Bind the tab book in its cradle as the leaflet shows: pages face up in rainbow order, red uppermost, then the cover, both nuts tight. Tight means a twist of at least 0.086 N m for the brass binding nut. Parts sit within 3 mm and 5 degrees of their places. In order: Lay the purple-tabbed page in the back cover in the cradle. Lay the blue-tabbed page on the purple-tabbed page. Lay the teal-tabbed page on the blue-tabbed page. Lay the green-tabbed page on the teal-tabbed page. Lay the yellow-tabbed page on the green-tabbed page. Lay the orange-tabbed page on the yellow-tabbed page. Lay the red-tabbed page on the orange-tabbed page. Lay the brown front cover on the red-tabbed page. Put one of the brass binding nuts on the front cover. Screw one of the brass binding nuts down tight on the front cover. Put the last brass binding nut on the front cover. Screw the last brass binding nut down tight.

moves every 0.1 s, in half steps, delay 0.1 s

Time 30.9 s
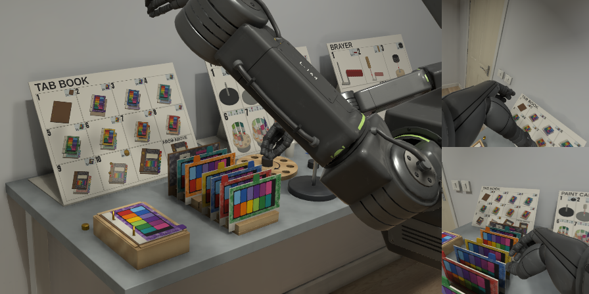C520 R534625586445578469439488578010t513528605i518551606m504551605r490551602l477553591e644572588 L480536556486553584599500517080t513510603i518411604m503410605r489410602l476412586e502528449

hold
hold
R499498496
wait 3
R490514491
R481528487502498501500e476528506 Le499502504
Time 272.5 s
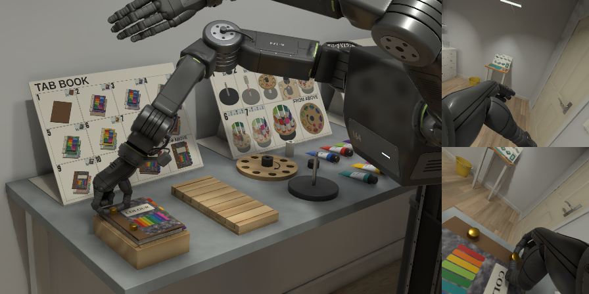C520 R450643537501600500409501458004t515527590i516550591m505536560r492534553l482533548e505567607 L466536498422553533538500592080t513510603i518411604m503410605r489410602l476412586e568527459

R504498499501612502500t503519489i504482488m500500498
R506498500501588502500t501509496i502491496m500500501r500500499l500500499
R506500500502552501500t500499500i501500500r500500501l500500501
R504500499500494500500i500501500
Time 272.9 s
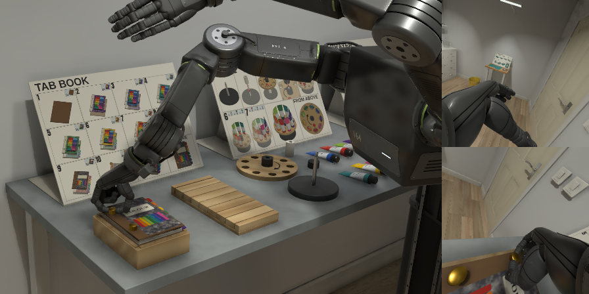C520 R451643537500600500402500522004t514527590i515550592m505536558r492534551l483533547e505568595 L466536498422553533538500592080t513510603i518411604m503410605r489410602l476412586e568527459

R504500499500440500500t500498500i499502499
R502498501500402500500t500497501i499502500
R501496502500388500500t500496500i500503499
R499496502500388500500t500498500i500503500
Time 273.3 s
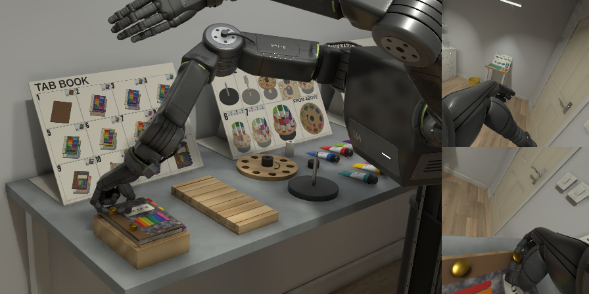C520 R451644537500600500400500499007t514525591i515553592m505537559r492534553l482533548e505567599 L466536498422553533539500592080t513510603i518411604m503410605r489410602l476412586e568527459

R498496501498392501500
R498496499498412501500t500505500i500496501m500500503r500500503l500500502
R498498499495448503500i500495500e500510515
R500498500498480501500i500495500m500500503l500500502
